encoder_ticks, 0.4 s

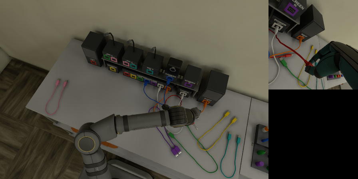R joints 132 -54 77 104 62 55 -30, 474 -203 173, -8 -12 -99, 80 -60 1, 2, tips 13 30 104, 13 50 105, 5 38 53. Torso joints 495. Base. Camera 164 -71 1000, 39 17 -91, 37 -93 -1
3553,1435,2923,3227,2754,2678,1707,2,13,30,104,13,50,105,5,38,53,495,0,0,2048

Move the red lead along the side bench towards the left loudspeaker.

3500,1370,2833,3257,2689,2743,1851,0,15,47,97,16,33,98,5,38,52,495,0,0,2048
